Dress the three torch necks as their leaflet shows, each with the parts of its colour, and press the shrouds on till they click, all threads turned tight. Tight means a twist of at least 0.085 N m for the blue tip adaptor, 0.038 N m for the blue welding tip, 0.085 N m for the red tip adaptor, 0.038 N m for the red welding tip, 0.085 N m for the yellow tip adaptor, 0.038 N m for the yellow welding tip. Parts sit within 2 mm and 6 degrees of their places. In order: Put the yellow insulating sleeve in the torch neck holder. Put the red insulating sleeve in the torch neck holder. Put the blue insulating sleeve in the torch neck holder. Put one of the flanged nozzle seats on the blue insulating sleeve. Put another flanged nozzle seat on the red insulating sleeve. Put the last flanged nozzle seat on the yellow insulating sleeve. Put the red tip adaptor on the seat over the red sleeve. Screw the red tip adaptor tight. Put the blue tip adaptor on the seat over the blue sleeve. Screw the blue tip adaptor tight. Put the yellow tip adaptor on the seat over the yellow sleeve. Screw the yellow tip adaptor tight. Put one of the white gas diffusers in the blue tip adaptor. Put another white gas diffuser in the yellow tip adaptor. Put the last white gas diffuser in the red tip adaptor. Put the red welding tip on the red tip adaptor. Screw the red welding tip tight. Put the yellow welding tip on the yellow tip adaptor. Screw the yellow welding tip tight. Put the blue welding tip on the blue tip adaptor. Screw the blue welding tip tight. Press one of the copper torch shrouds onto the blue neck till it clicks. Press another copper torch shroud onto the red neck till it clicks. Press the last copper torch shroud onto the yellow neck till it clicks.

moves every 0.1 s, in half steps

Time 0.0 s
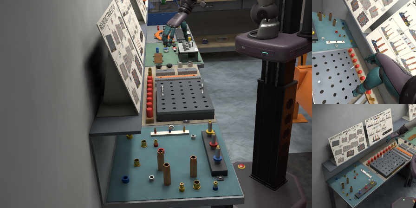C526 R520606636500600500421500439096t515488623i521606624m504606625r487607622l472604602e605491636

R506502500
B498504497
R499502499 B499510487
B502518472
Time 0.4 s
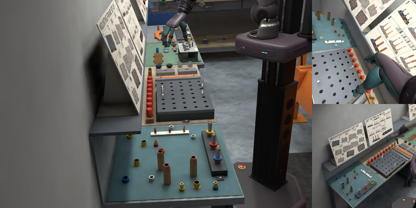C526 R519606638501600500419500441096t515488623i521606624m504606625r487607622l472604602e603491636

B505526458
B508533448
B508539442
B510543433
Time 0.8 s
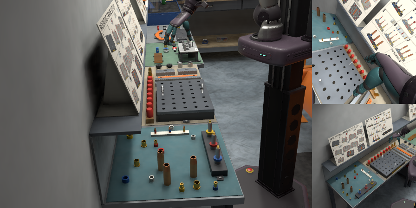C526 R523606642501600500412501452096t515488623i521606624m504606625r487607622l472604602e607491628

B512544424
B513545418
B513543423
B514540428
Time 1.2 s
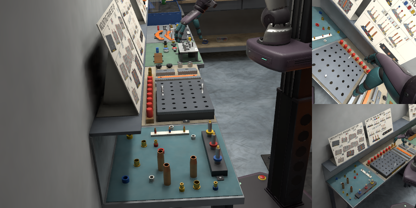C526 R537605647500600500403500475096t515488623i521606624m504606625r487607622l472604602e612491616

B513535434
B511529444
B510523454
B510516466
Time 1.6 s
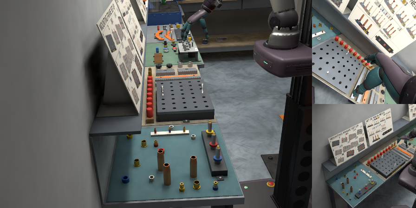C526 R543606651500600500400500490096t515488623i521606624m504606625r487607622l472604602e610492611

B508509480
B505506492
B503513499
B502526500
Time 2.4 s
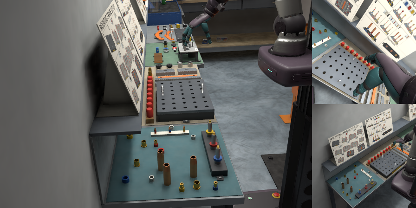C526 R543606627500600500400500492096t515488623i521606624m504606625r487607622l472604602e610492588

B503565500
B503563500
B502558500
B502549500
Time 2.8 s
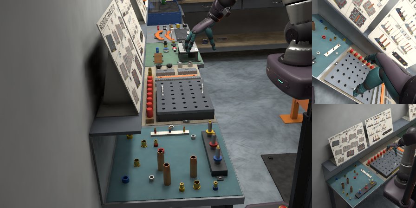C526 R544606601500600500400500492096t515488623i521606624m504606625r487607622l472604602e611492562

B502538500
B501525500
B500512500
hold
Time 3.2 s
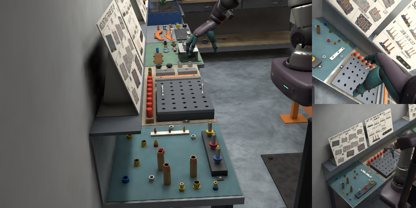C526 R545606592500600500400500492096t515488623i521606624m504606625r487607622l472604602e611492550

hold
hold
hold
hold
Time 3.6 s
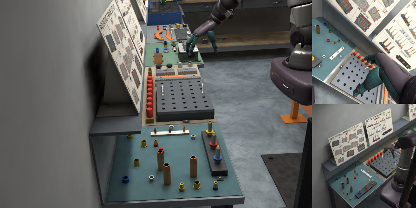C526 R545606593500600500400500492096t515488623i521606624m504606625r487607622l472604602e611492550

hold
R502504496499498499500
R500510489497496497500e501502510
R498518480497492494500e501506518
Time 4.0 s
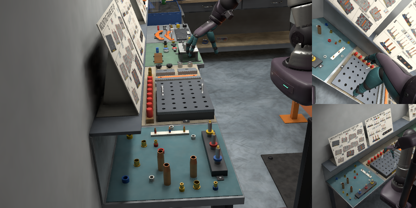C526 R545607592501600499400501491096t515488623i521606624m504606625r487607622l472604602e611492551

R496522470495488491500e505508528
R494526462493484490500e505510537
R491528456493480490500e507512545
R486526453495478491500e513516551
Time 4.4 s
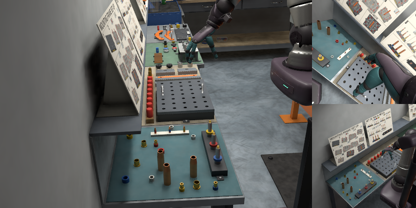C526 R543612585507600496402506481096t515488623i521606624m504606625r487607622l472604602e612494556

R481520451497476494500e520518556
R478510454497476497500e526520556
R476498457499476501500e531520556
R473490463500480506500e535522555
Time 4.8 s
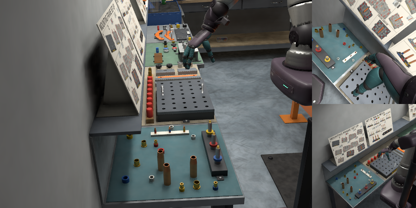C526 R539613578510599496406508468096t515488623i521606624m504606625r487607622l472604602e615497565

R471480467501482510500e537522550
R472474474503484511500e539520543
R474472481504486513500e536518538
R476472487505490511500e532516530
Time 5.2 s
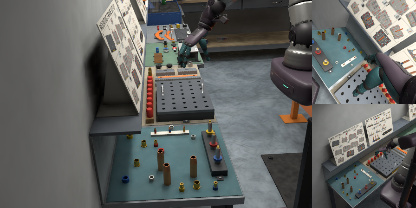C526 R534610574504600499409503459096t515488623i521606624m504606625r487607622l472604602e621500573

R482476490504494510500e524512522
R489484494e515508513
hold
hold
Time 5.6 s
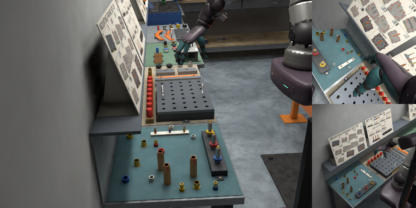C526 R532607573500600500409500458096t515488623i521606624m504606625r487607622l472604602e625502575

hold
hold
hold
hold
R503498500
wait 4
Rr500498500
Ri501500500m501500500r500475500l501490505
Ri502500500m502500500r501445484l504460505
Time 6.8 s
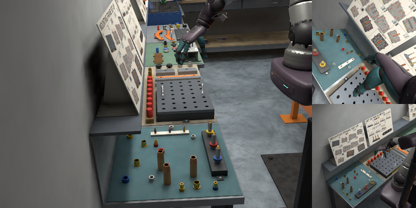C526 R532607573500600500409500458096t515488623i521606624m504606625r487601622l472603603e625502575

Rr502440459l507438484
Ri502500500r502460446l506447457
Rl503474455
Rl500497472
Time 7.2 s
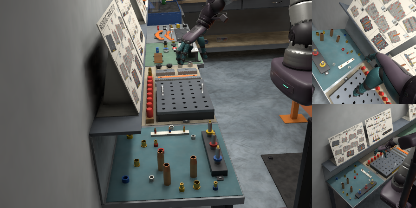C526 R532607573500600500409500458096t515488623i524605624m506606625r490540571l479538570e625502575

Rr501500495l500500493
R497500497t500506501i500491501m500493500l501500496
R478504488500502503500t500512501i500485501m500488500r500500499
R455512479500506503500t500513501i500486501m500488500
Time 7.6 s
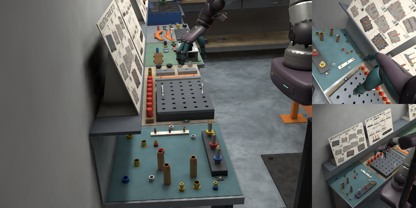C526 R531607573500600500409500458090t515493624i524597626m506600625r490540566l479539560e624502576

R433536470500512503500t500513500i500489500m500488500
R420560466500516503500t500512500i500489500m500488500
R417580463498518504500t500513500i500490500m500488500
R417590463500518506500t500513500i500489500m500488500
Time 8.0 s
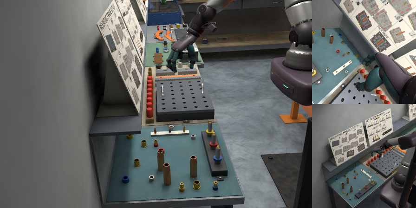C526 R519615568499600499406499465060t515509624i524582626m506585625r490540566l479539560e611506579

R419594461500518506500t500511500i500488500m500488500
R419594461500518506500t500510500i500493500m500488500
R419594461500518506500t500508500i500494500m501495500
R420594463500518506500t500502500i500497500m501495500
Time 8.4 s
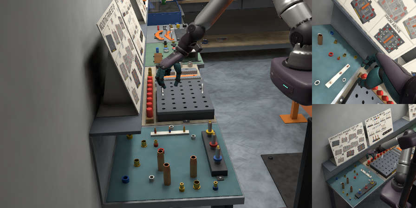C526 R505631562496600499403496475035t515522624i524572626m506571625r490540566l479539560e592516582

R420594463500518506500t500503500m500498500
R420594463500518506500t500504499i500496499m500495499
R420594463501518507500t500499500i500499500m500499500
R420594463501518507500t500501500
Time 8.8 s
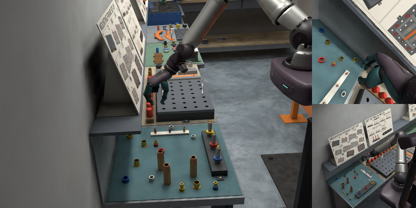C526 R491647556493600499401493485028t515525624i524568625m506568625r490540566l479539560e573528579

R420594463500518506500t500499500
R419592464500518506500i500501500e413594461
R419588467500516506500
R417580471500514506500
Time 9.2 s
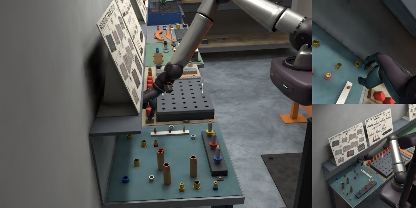C526 R478661551491600499401491493030t515524624i524569626m507569625r490540566l479539560e558543573

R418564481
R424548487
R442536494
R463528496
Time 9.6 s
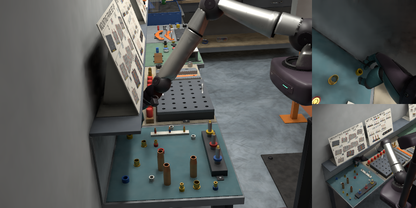C526 R464673548490599500401490498030t515524624i524569626m507569625r490540566l479539560e550554565

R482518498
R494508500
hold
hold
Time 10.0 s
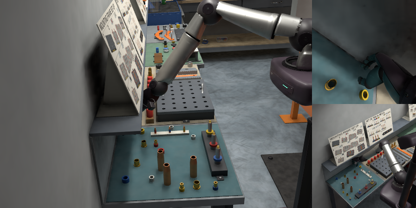C526 R461675548489599500401489498030t515524624i524569626m507569625r490540566l479539560e548558564

hold
R504496502501500499500t500499501i500501500m500502500
R519484515500500494500t500498501i500502500
R537472531499500487500
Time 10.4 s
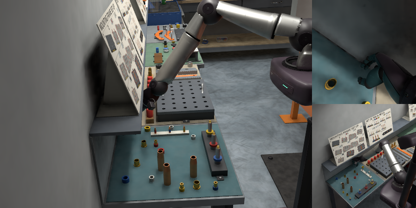C526 R461675548490599500401490498031t515524624i524570626m507570625r490540566l479539560e548557563

R554472545500500483500t500499500
R561482550500500483500
R546506536
R526522522
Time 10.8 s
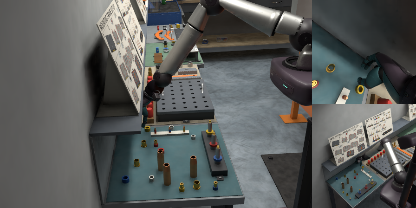C526 R471672555499600500400499498034t515522625i524571626m507571625r490540566l479539560e551549565

R508524506500500497500
R503514500
hold
hold
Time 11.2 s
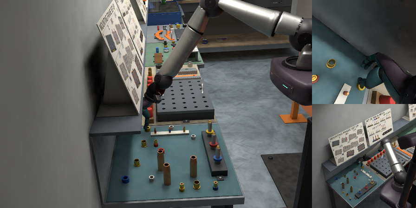C526 R472675556500600500400500498034t515522625i524571626m507571625r490540566l479539560e551551565

hold
hold
R518486510
R533474521
R547474532
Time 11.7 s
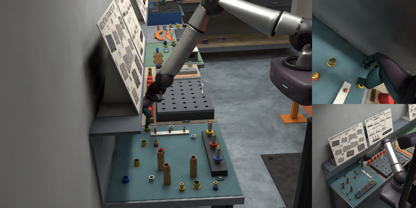C526 R474673557500600500400500498034t515522625i524571626m507571625r490540566l479539560e552549567

R549486534
R536508523
R520522512
R507522502
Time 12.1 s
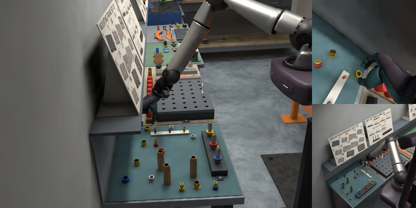C526 R480672562500600500400500498034t515522625i524571626m507571625r490540566l479539560e557548574

R503512500
hold
R503500500
hold
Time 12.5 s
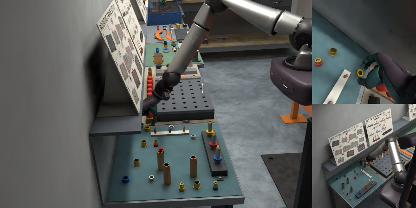C526 R480675562500600500400500498034t515522625i524571626m507571625r490540566l479539560e557550575

hold
R501508499
R503516500
R503522500
R503520500
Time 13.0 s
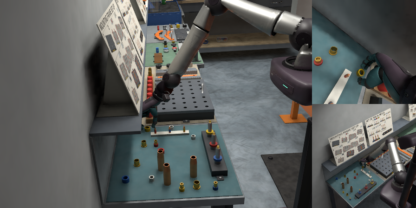C526 R480677562500600500400500498034t515522625i524571626m507571625r490540566l479539560e556552575

hold
hold
hold
hold
Rt500506500i500494500m500495500
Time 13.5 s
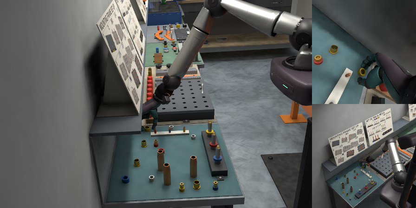C526 R480679562500600500400500498034t515522625i524571626m507571625r490540566l479539560e556554576

hold
Rt500506500i500494500m500495500
Rt500506500i500494500m500495500
Ri500494500m500495500
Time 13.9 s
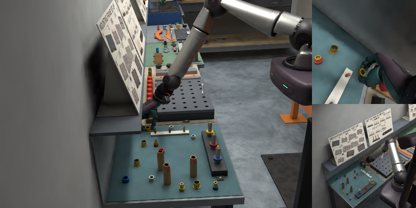C526 R480679562500600500400500498021t515528625i524565626m507565626r490540566l479539560e556554576

Rt500500499i500499500m500494500
Rt501506498i499497499m500498499
Rt501512497i499495498m499497498r500501498l500501498
Rt501516496i499493498m499496497r500500497l501500497
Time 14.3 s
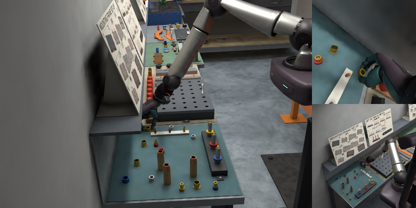C526 R480679562500600500400500498020t515529624i524564626m506563625r490540565l479539559e556554576

Rt501512497i499494498m500496498l501500497
R513490499m500495498r500500497l501500497
R531478498t502511497i499493498r500500497
R558460494t502512497l500500498
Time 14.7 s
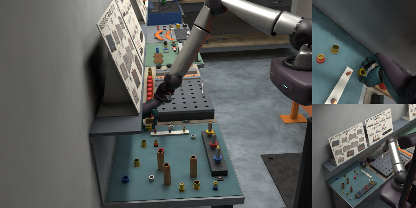C526 R483677562500600500400500498019t515530624i524564626m506563625r490540561l479539555e557552576

R582448485r500500497l500500498
R600442474l500500498e554434531
R608442463t501513496m500494498r500501497l500501498e556436527
R610446456t502515496i498492498l500501498e553440521
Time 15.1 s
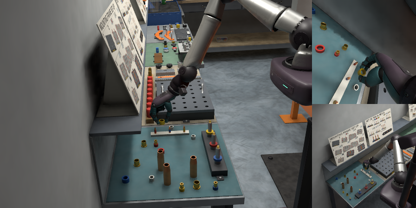C526 R497669558499600500400499499019t515530624i525564626m506563625r490540559l479539553e566542582

R610450450
R609452446i498491497m500493497r500501499l500501499
R609454446l500501499
R609454446
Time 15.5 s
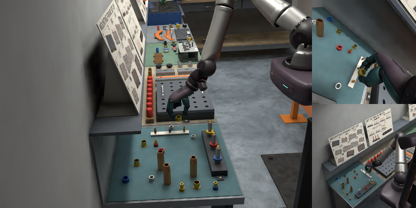C526 R517660548499600500400499498019t515530624i524563626m507563625r490541557l478541552e573532583

R610454447r499501499l500501499e540452495
R609454446e538456494
R607456447e534458492
R600464451e524468491
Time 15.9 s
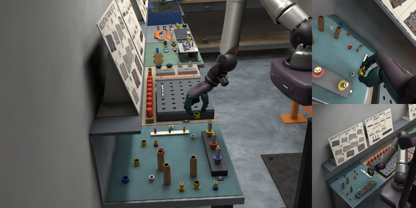C526 R534652539499600500400499499019t515530625i524563625m507563625r490542556l478542551e580525582

R589474457e514480495
R566494468
R539514483
R517524492
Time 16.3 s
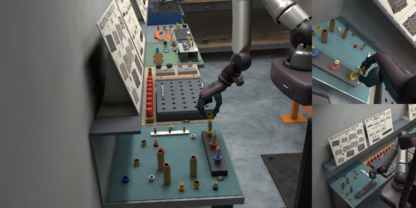C526 R544651534499600500400499499019t515530625i524563625m507563625r489542556l478542551e581524582

R506520497499500499500
hold
hold
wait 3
R501502501
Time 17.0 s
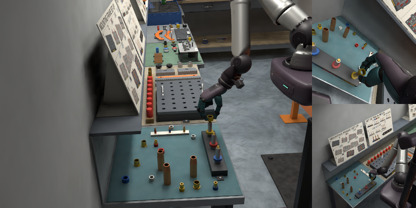C526 R545653534500600500400500499019t515530625i524563625m507563625r489542556l478542551e579527584

R501506501
R501510501
R501512499
R501514499
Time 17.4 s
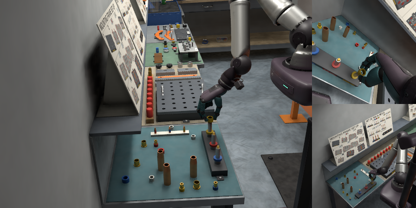C526 R545655534500600500400500499019t515530625i524563625m507563625r489542556l478542551e578529584

R501514499499500501500
R503514500
R503514500
R503514500
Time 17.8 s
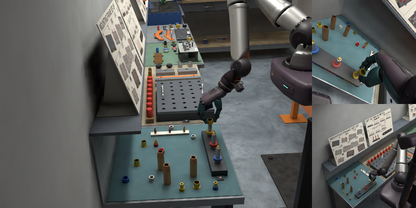C526 R545657534500600499400500499019t515530625i524563625m507563625r489542556l478542551e577532586

R501514499
R501514499
R503514500
R503514500
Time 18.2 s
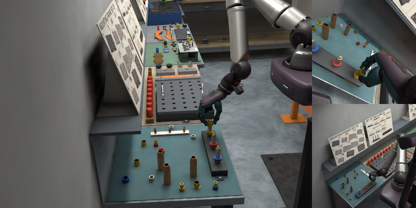C526 R545660534500600499400500499019t515529625i524563625m507563625r489542556l478542551e575535587

R503514500
R501514499
R501514499
R501514499
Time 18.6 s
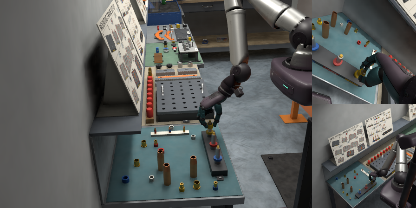C526 R545662534500600499400500499019t515529625i524563625m507563625r489542556l478542551e574538588

R503514500e496520510
R503514500e496520510
R501514499e496520510
R501514499
